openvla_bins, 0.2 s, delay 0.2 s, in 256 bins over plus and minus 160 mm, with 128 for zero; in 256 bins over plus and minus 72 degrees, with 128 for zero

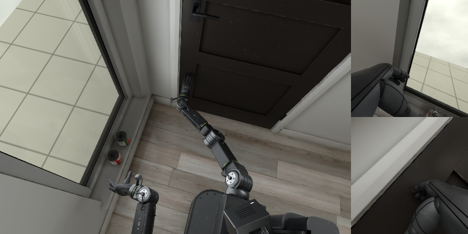R 70 -229 1529, 16 -40 90, 14 -89 -42, 81, tips 13 -16 100, 18 95 101, 3 93 102, -10 95 99, -24 93 82. L -258 281 1067, -31 -40 86, 92 -37 15, 81, tips 13 10 103, 18 -89 104, 3 -90 105, -11 -90 102, -24 -88 86. Camera 1741, 1 -42 -91

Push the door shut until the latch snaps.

127 157 114 128 128 128 255 128 128 128 128 128 128 128 125 128 128 127 128 128 128 128 128 129 128 128 128 128 255 128 128 128 128 128 128 128 128 128 128 128 128 128 128 128
